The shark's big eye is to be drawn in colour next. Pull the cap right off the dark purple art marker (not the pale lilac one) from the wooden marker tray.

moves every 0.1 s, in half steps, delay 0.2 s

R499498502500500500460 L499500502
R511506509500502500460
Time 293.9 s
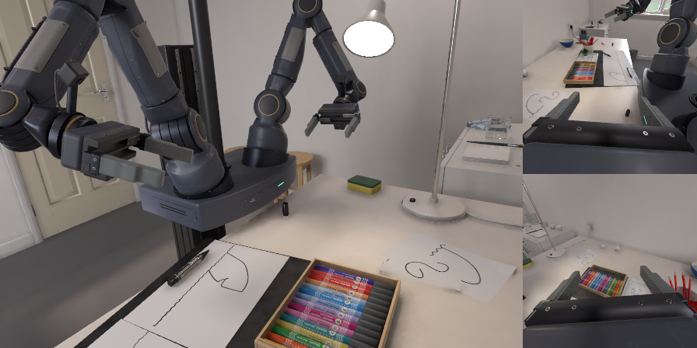C519 R471534357594532491492494401110e430463419 L543554475449537422417504556110e542465546

R533518519501504503460
R556532532502504505500 L499498502
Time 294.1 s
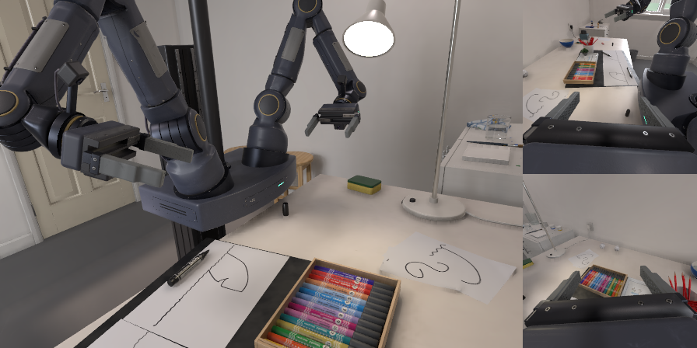C519 R471534357594532490492494401110e430463419 L543554475449537422417504556110e542465546

R572544540503506508500
R578550545505508509460
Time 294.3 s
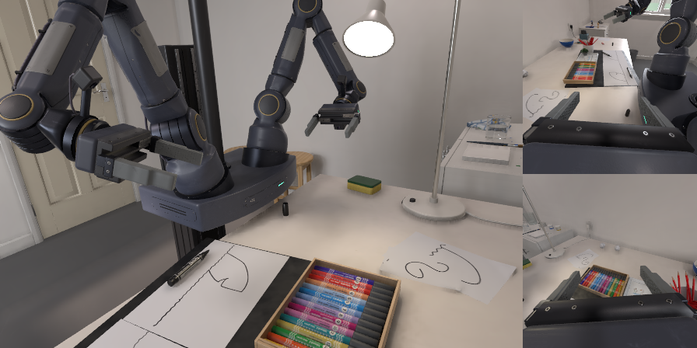C519 R475536359594533489490494401104e430463421 L543554475449537422417504556110e542465546

R580550546505510509463
R579550543504510511500
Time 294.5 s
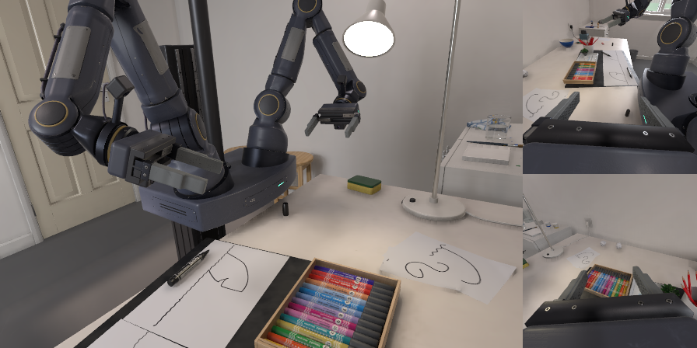C519 R484541364593536487488495401076e430462423 L543554475449537422417504556110e542465547

R581554544504510511500
R581554544504510511500
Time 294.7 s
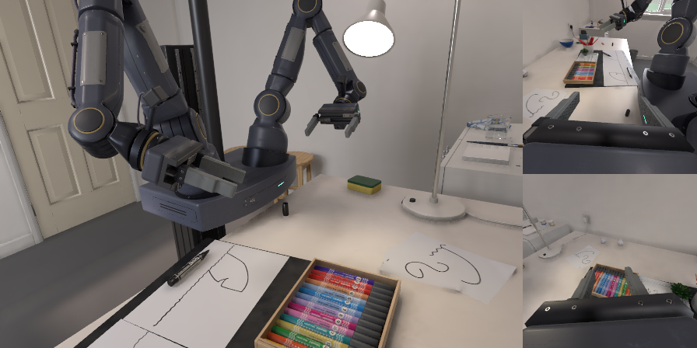C519 R492547368591539485485496401047e430462424 L543554475449537422417504556110e542465546

R579554543504510511500
R578556540504510511500
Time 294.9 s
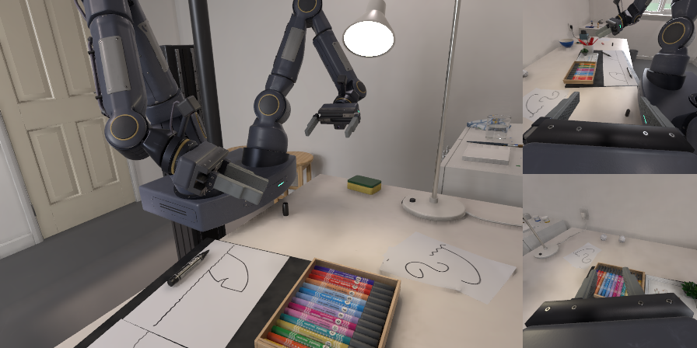C519 R501553373589542482481497402046e430462422 L543554475449537422417504556110e542465546

R580558541506512511500
R579560538508512512500
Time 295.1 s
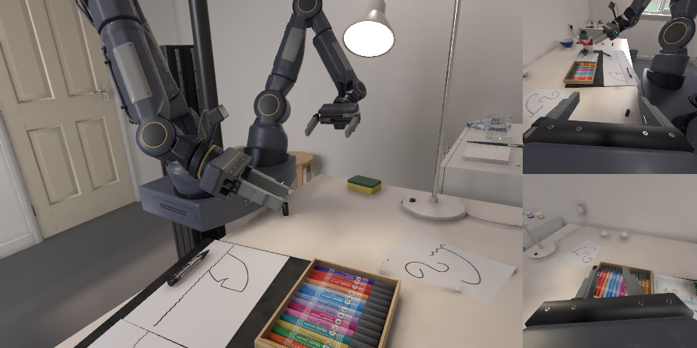C519 R509558377587546480478498402046e432463419 L543554475449537422417504556110e541465547

R579562538508514512500e587524441
R565554532504512511500
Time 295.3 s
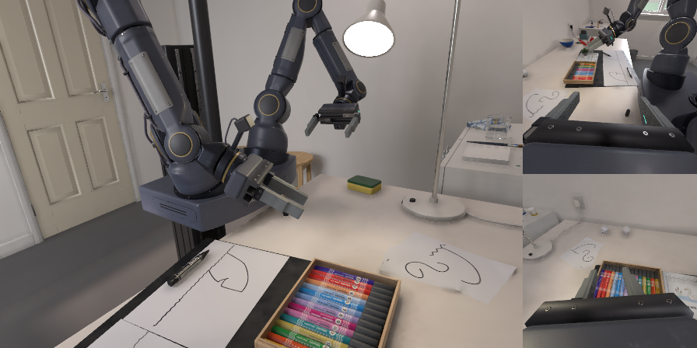C519 R518565381584550477474499403046e435465413 L543554475449537422417504556110e541465547

R547542522502510510500
R534532513503508508500
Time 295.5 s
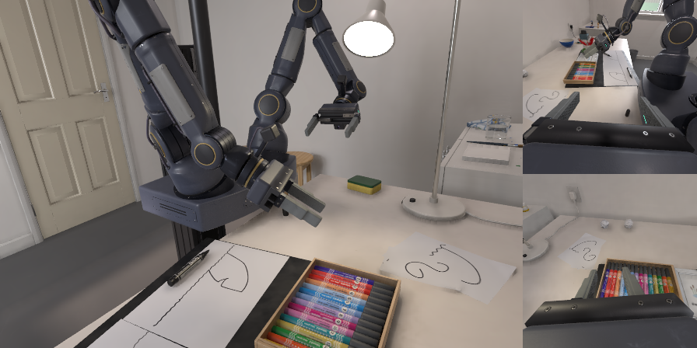C519 R526571385580554475470501405046e443468406 L543554475449537422417504556110e541465547

R530528512503508508500e569506503
R531530514503508508500e596498531
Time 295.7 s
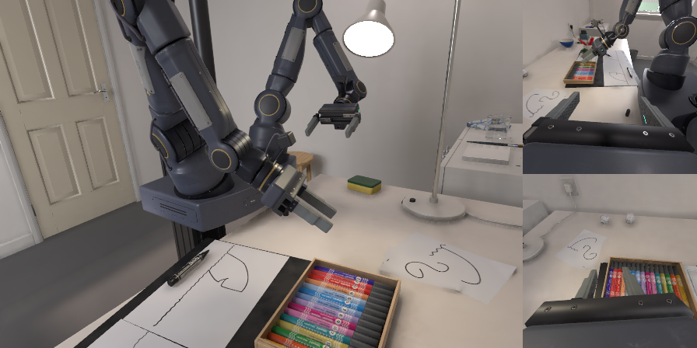C519 R531576387577558473466501406046e455470403 L543554475449537422417504556110e541465547

R534534513503510508500e623496563
R533536511505510509500e631502584
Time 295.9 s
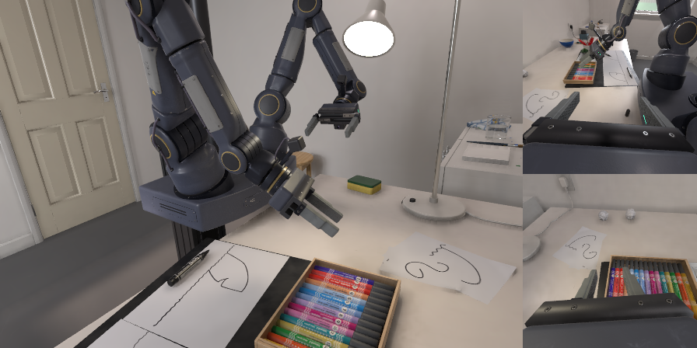C519 R534580389574561472464501407046e465470405 L543554475449537422417504556110e541465547

R532534508504510511500e620510593
R532534508504512511500e611520595
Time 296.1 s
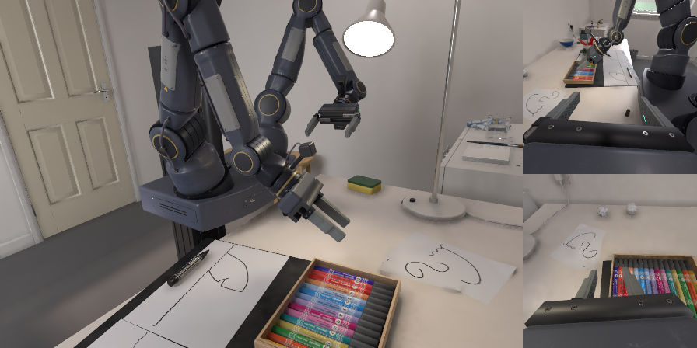C519 R537583390572563470461501408046e472470409 L543554475449537422417504556110e541465547

R526540505503514512500e596530588
R523542502505514513500e581534577
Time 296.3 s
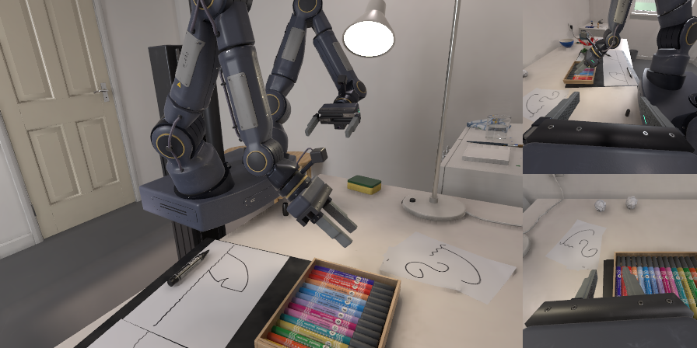C519 R542588390567567468457501410046e490472423 L543554475449537422417504556110e541465547

R514532498504512511500e555528554
R505518498504506506500e528516526
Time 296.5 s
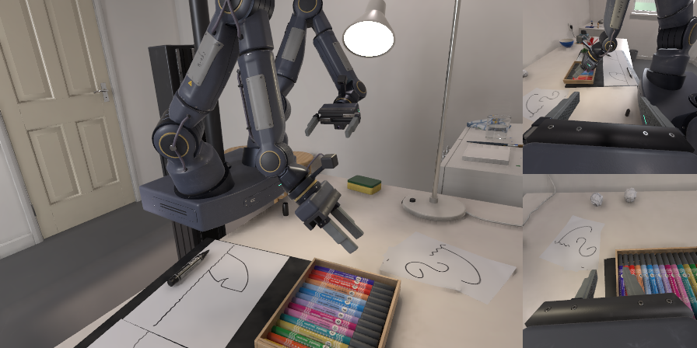C519 R544591391563570467453500412046e494474427 L543554475449537422417504556110e541465547

R499508497501504503500e511508509
R498502499e504502502
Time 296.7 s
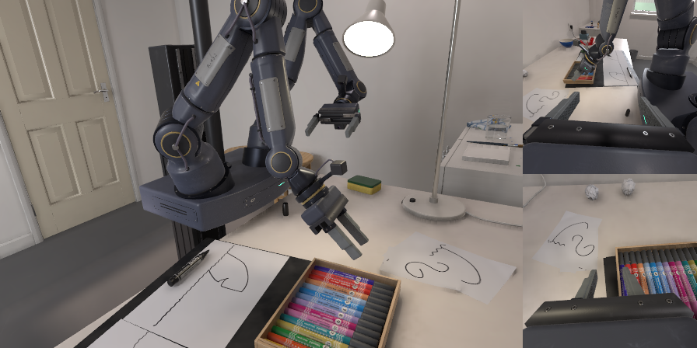C519 R545594390560572465450500414046e501477433 L543554475449537422417504556110e541465547

R499500502500500500500
hold
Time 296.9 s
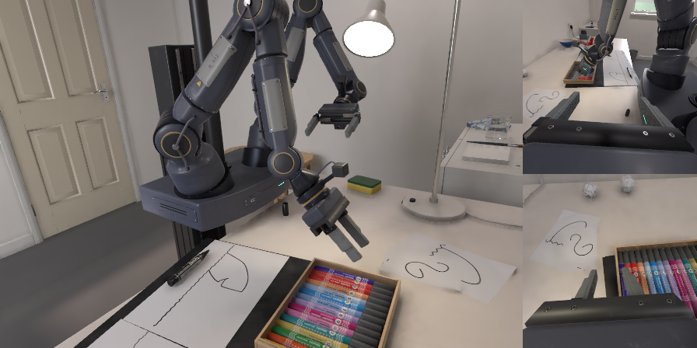C519 R545595390559573465449500414046e502478435 L543554475449537422417504556110e541465547

hold
hold
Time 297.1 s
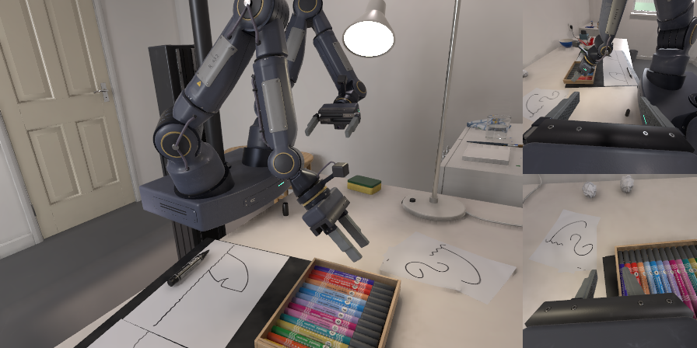C519 R545595390559573465449500414046e502478435 L543554475449537422417504556110e541465547

hold
hold
R496498500
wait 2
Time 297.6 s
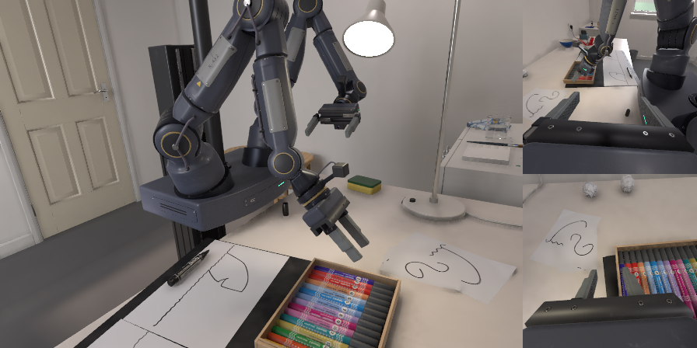C519 R545595390559573465449500414046e502478434 L543554475449537422417504556110e542465547

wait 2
R497504501
R497510501
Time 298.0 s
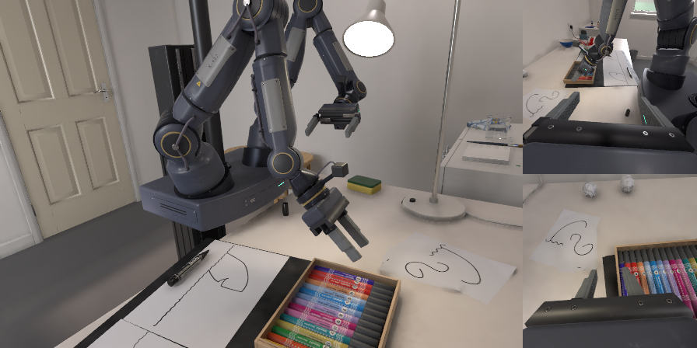C519 R545595390559573465449500414046e502478434 L543554475449537422417504556110e541465547

R497512501e516514507
R497510501
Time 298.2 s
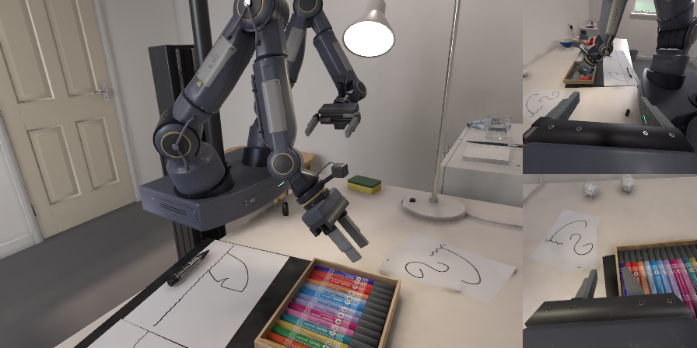C519 R545596391559573465449500414046e502478434 L543554475449537422417504556110e541465547

R499510502
R497510501
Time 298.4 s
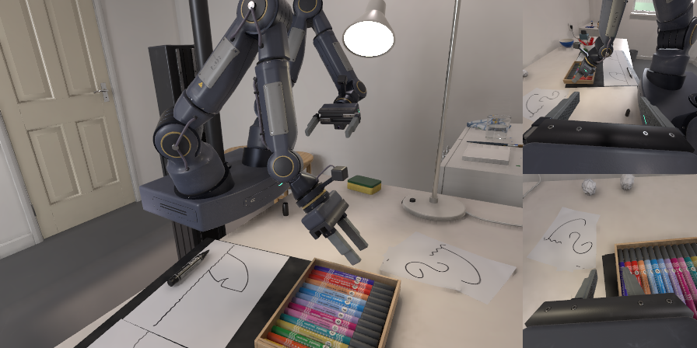C519 R545597391559573465449500414046e504480435 L543554475449537422417504556110e541465547

R497512501e516514507
R499510502
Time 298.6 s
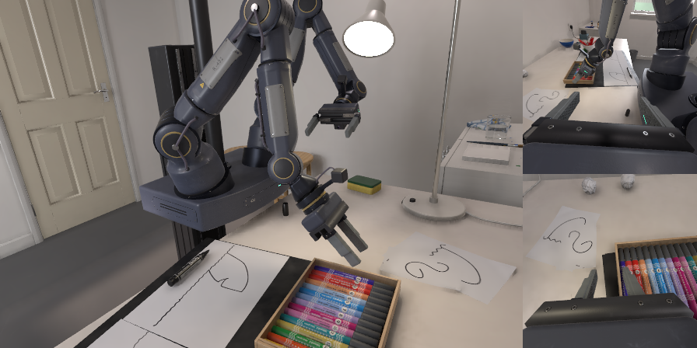C519 R545598391559573465449500414046e506481435 L543554475449537422417504556110e541465547

R499510502
R500510500
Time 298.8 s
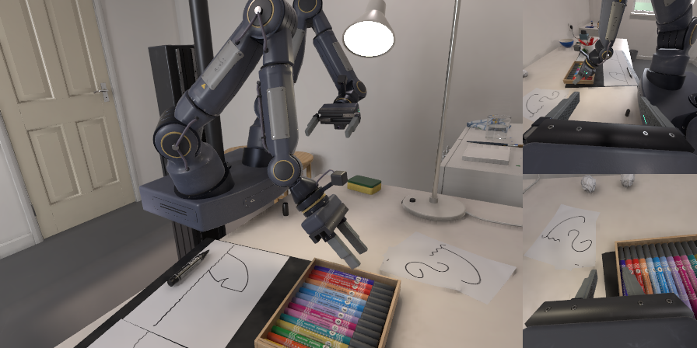C519 R545600391559573465449500414046e507482436 L543554475449537422417504556110e541465547

R498512499e515514507
R497510501e515514511
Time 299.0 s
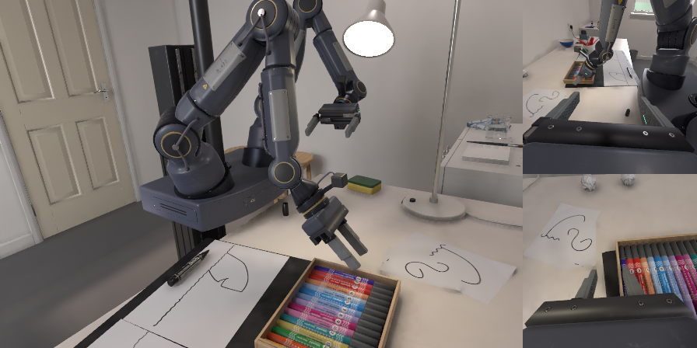C519 R545601391559573465449500414046e508483436 L543554475449537422417504556110e541465547

R499506502
R499504502
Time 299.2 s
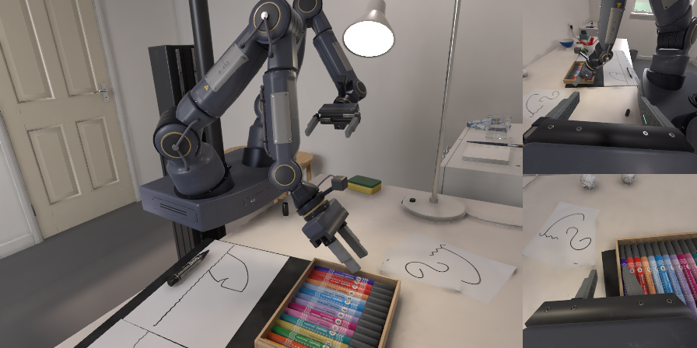C519 R545602391559573465449500414046e510486437 L543554475449537422417504556110e541465547

R499504502e509508509
R497504501e511510514
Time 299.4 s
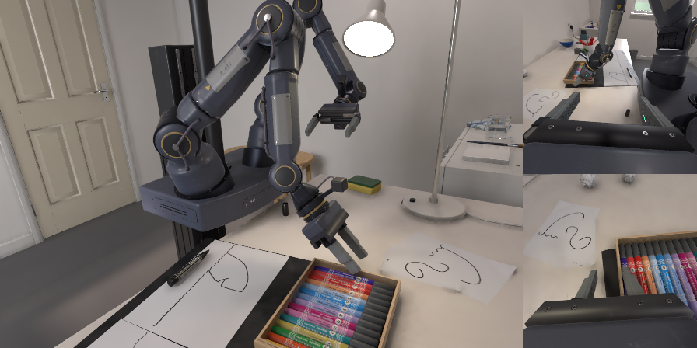C519 R545603391559573465449500414046e511486438 L543554475449537422417504556110e541465547

Re510510516
R498504499
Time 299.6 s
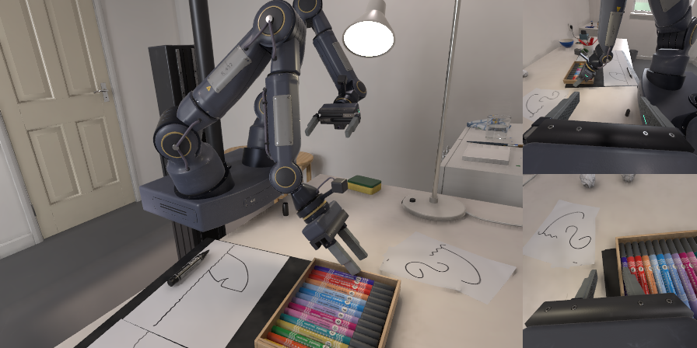C519 R545603391559573465449500414046e511487438 L543554475449537422417504556110e541465547

R498504499e511512514
R498498499e500500500
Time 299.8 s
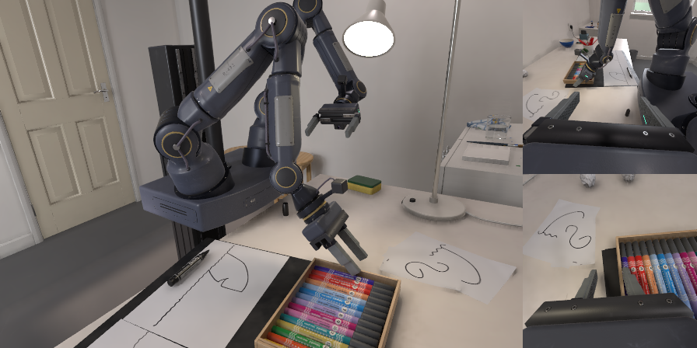C519 R545604391559573465449500414046e512488440 L543554475449537422417504556110e541465547

Re495496491
hold
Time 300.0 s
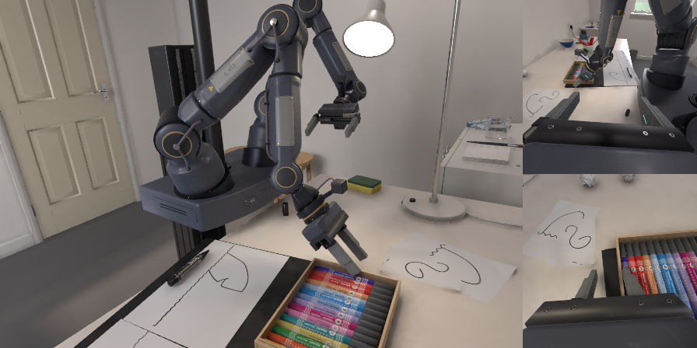C519 R545604391559573465449500414046e513489441 L543554475449537422417504556110e541465547

R497500501
hold
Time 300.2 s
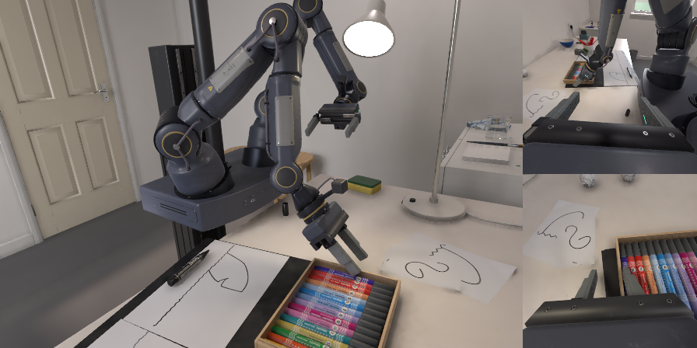C519 R545603391559573465449500414046e513488440 L543554475449537422417504556110e541465547

hold
R494500495
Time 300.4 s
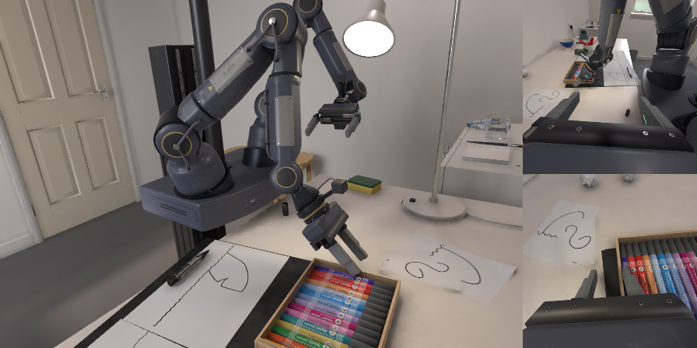C519 R545603391559573465449500414046e513488440 L543554475449537422417504556110e541465547

R490502489e505506498
R490502484e508510502
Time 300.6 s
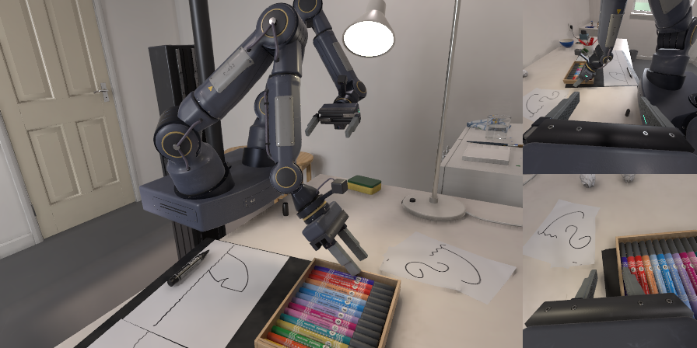C519 R545604391559573465449500414046e513488440 L543554475449537422417504556110e541465547

R489502486e506508501
R492496490
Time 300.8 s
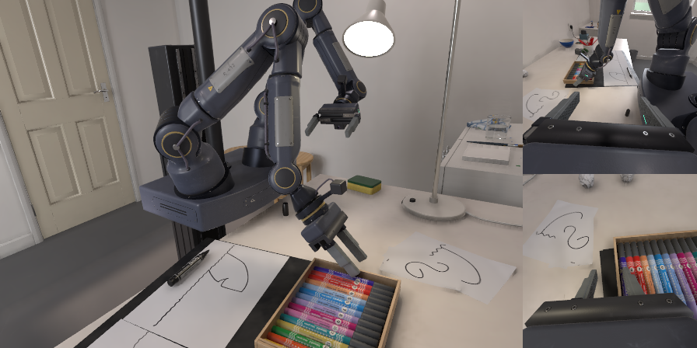C519 R544603390559573465449500414046e513488440 L543554475449537422417504556110e541465547

R495492496
R503490508e499494517
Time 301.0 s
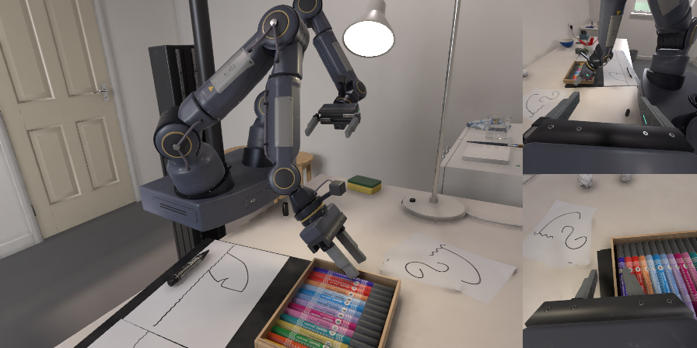C519 R544603388559573465449500414046e514489440 L543554475449537422417504556110e541465547

R510494518e506502531
R508498517
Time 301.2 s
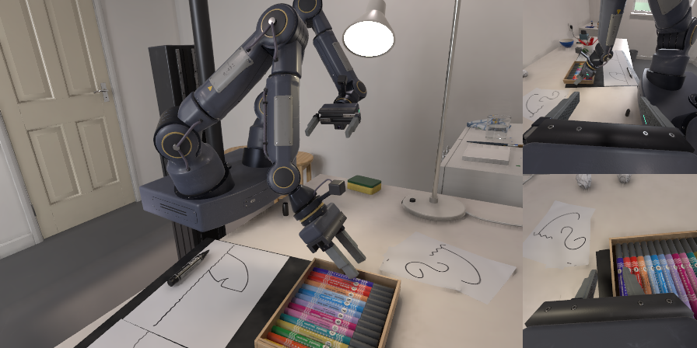C519 R543603388559573465449500414046e513489440 L543554475449537422417504556110e541465547

hold
hold
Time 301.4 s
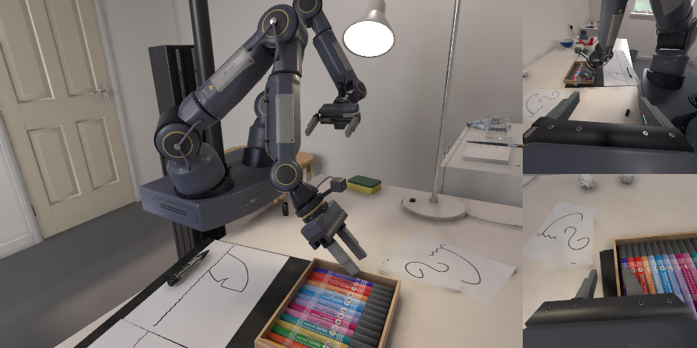C519 R545602390559573465449500414046e513489443 L543554475449537422417504556110e541465547

R498498499
hold
R498504499
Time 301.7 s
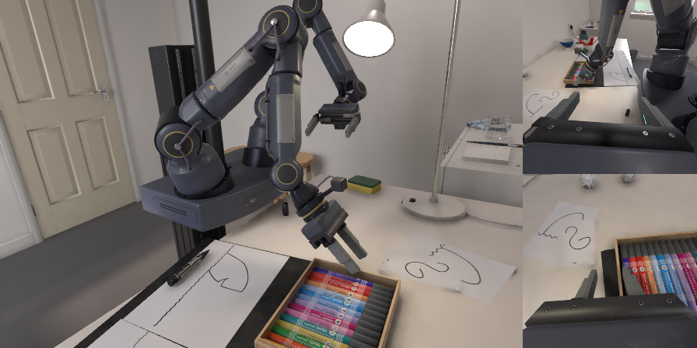C519 R545602391559573465449500414046e514489444 L543554475449537422417504556110e541465547

R498510499
R497510497
R494504493
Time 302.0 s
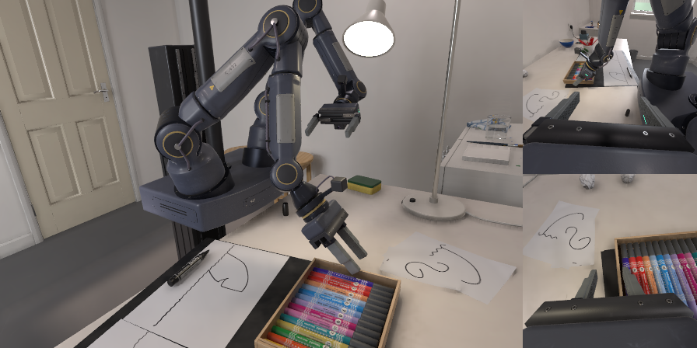C519 R545603391559573465449500414046e514489444 L543554475449537422417504556110e541465547

R493502492
R492500490
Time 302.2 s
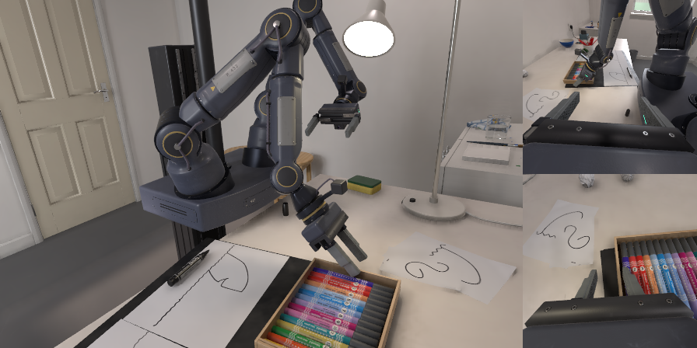C519 R545604390559573465449500414046e515490444 L543554475449537422417504556110e541465547

R494496493
R496490498
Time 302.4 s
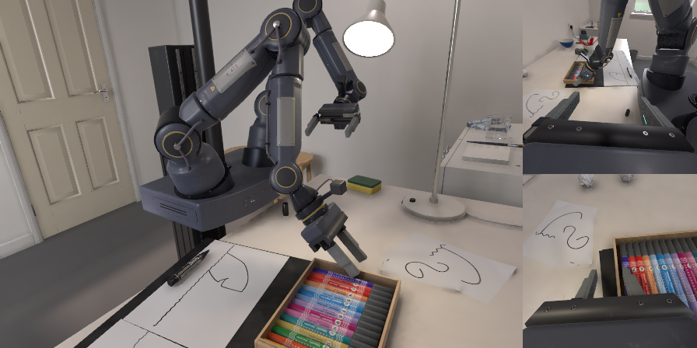C519 R544603389559573465449500414046e515490443 L543554475449537422417504556110e541465547

R501490507e498494514
R505494513e504502526
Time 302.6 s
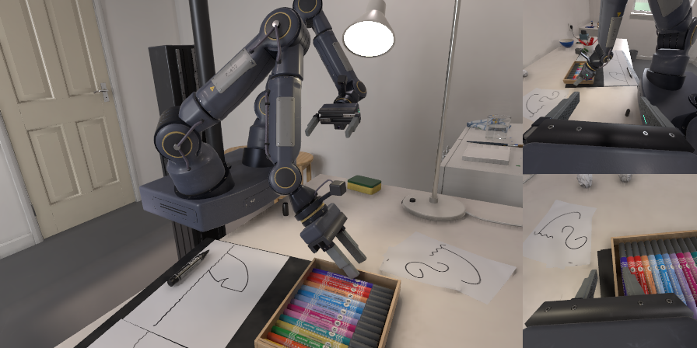C519 R544603389559573465449500414046e514490442 L543554475449537422417504556110e541465547

R504498511
hold
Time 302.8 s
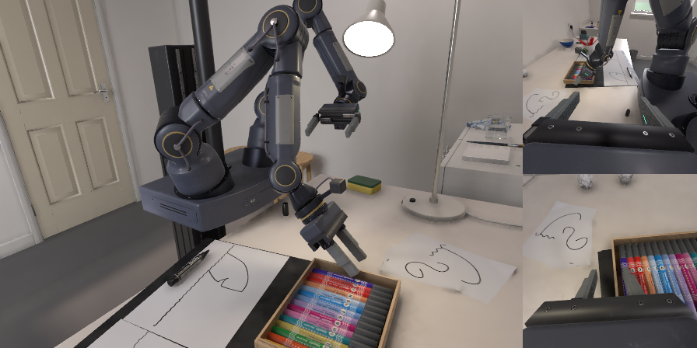C519 R544602389559573465449500414046e514489443 L543554475449537422417504556110e541465547

hold
R499508502
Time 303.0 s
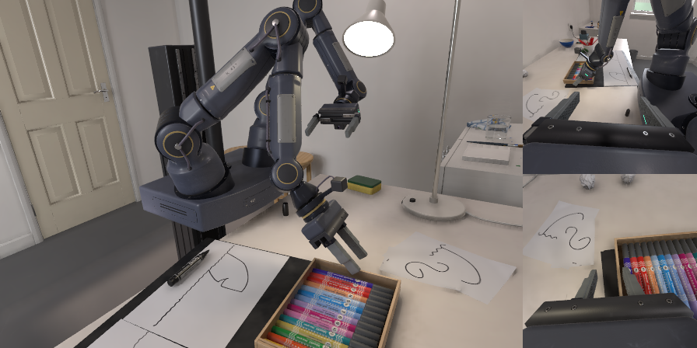C519 R545602391559573465449500414046e514489446 L543554475449537422417504556110e541465547

R501516503
R501522503
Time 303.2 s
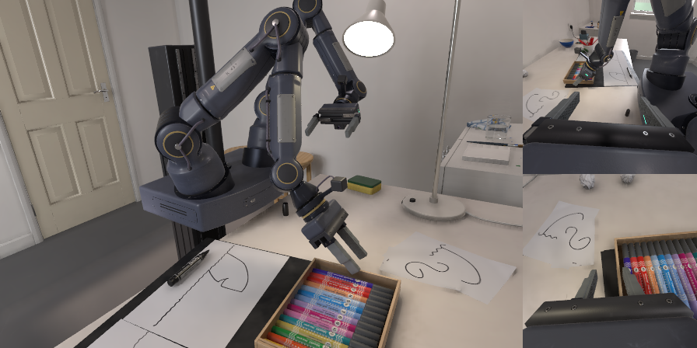C519 R545603391559573465449500414046e515490446 L543554475449537422417504556110e541465547

R498520499
R493512497
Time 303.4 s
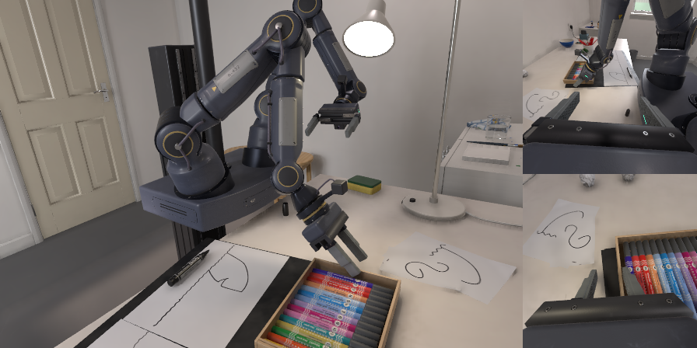C519 R545604391559573465449500414046e515491446 L543554475449537422417504556110e541465547

R494504495
R495500496
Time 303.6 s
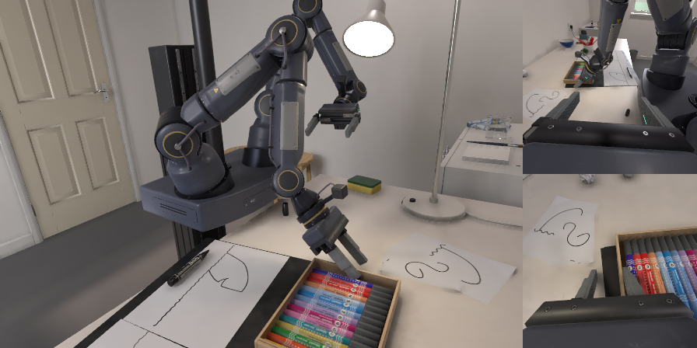C519 R545607391559573465449500414046e517494446 L543554475449537422417504556110e541465547

hold
R497496497
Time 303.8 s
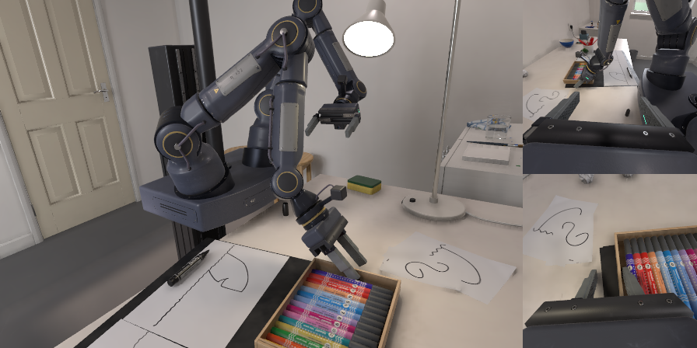C519 R545607391559573465449500414046e517494445 L543554475449537422417504556110e541465547

R496492498
R496488498
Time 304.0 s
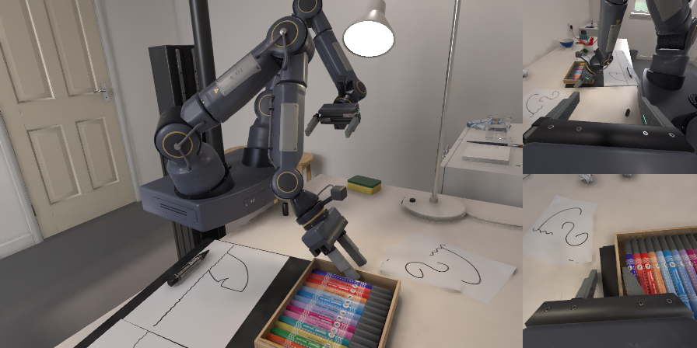C519 R545607390559573465449500414046e517494445 L543554475449537422417504556110e541465547

R496486498
R497486497
